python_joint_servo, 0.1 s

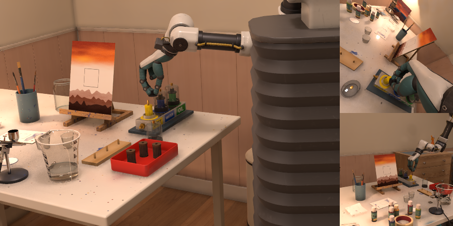R joints -2 20 101 2 -66 32, 435 -380 866, 0 0 -100, 91 -42 0, 5, tips 15 38 124, 24 58 125, 6 57 124, -10 42 56, -22 42 51. Torso joints 446. Base. Camera 205 1306 1338, 10 -95 -31, -99 -9 -6
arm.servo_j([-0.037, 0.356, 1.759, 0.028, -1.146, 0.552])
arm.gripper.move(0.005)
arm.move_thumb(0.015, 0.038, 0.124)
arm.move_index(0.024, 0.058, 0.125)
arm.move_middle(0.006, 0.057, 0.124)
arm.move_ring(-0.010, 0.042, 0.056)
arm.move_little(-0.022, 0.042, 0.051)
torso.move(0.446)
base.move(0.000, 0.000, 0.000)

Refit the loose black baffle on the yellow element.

arm.servo_j([0.016, 0.359, 1.704, 0.040, -1.141, 0.534])
arm.gripper.move(0.000)
arm.move_thumb(0.017, 0.050, 0.120)
arm.move_index(0.022, 0.050, 0.122)
arm.move_middle(0.006, 0.054, 0.122)
arm.move_ring(-0.011, 0.042, 0.056)
arm.move_little(-0.021, 0.041, 0.051)
